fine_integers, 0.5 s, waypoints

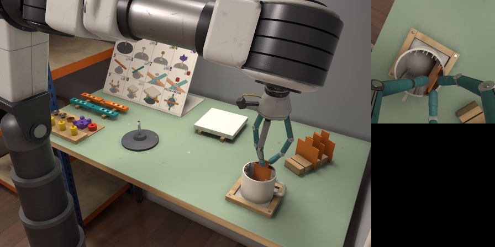R 389 -468 107, 0 2 -100, 100 5 0, 16, tips 0 -15 200, 12 7 199, -13 8 200. Base. Camera -327 -722 651, 70 51 -51, 59 -81 0
38926,-46802,10710,-21579,-22689,-228,1612,0,-1452,19958,1183,746,19925,-1282,754,19960,0,0,0

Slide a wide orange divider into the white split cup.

42935,-48168,14274,-22727,-21698,-287,1717,0,-1492,19998,1305,761,19957,-1344,738,20001,0,-14,0
